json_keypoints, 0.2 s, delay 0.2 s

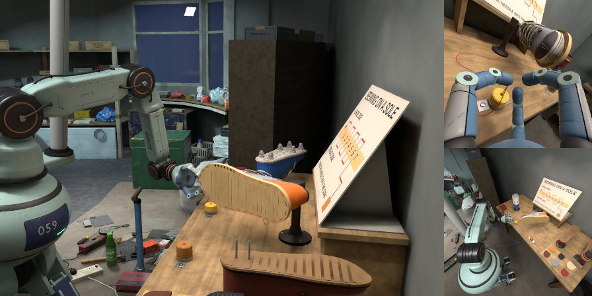R 351 369 93, 91 -40 0, -40 -91 1, 16, tips 0 -16 133, 14 8 132, -14 8 132. Base. Camera 875 -725 505, -38 89 -23, 92 39 0
{"arm": {"points": [241.5, 417.1, 93.8, 358.6, 385.2, 93.3, 344.1, 352.3, 93.7], "thumb": [0.0, -16.3, 132.5], "index": [13.8, 7.8, 132.3], "middle": [-13.8, 7.8, 132.3]}, "base": [0.0, 0.0, 0.000]}

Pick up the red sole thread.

{"arm": {"points": [260.7, 409.7, 73.2, 377.8, 378.1, 72.4, 363.4, 345.1, 72.8], "thumb": [0.0, -16.0, 132.1], "index": [14.1, 7.9, 132.5], "middle": [-14.1, 7.8, 132.5]}, "base": [-0.1, 0.2, 0.000]}
